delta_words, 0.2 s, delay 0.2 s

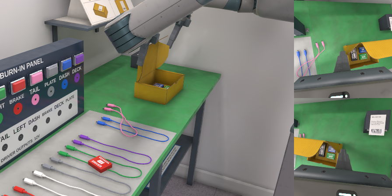R 141 439 1662, -35 93 -10, 41 25 88, 0. L 2 439 1360, -15 93 34, 40 -25 88, 0. Base. Camera 629, 3 40 91, 100 -7 0

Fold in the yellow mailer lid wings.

R right 3 down 1 near 46 tipleft 1 L right 37 down 1 away 28 tipaway 1 open 1 B500500500
